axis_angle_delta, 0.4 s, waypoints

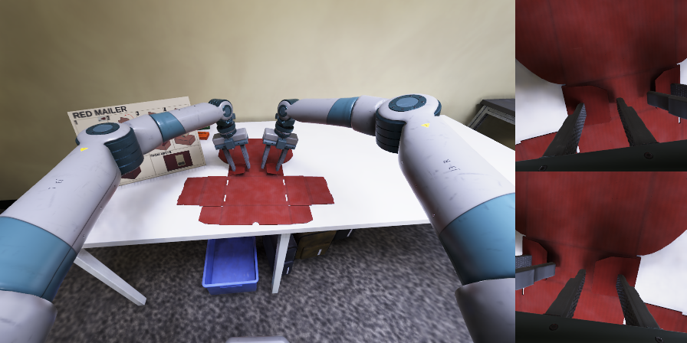R 765 -71 28, 0 23 -97, -1 -97 -23, 55. L 767 56 28, -1 -22 -97, -2 -97 22, 55. Base. Head -1 41. Camera 141 -2 542, 75 -2 -66, -2 -100 0

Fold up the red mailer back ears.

right position: -0.1 -1.5 3.4; rotation: -0.63 -0.23 -0.74 0.4; gripper: 5.5
left position: 0.0 1.6 3.4; rotation: -0.03 -0.47 0.88 0.4; gripper: 5.5
base: 0.0 0.0 0.0
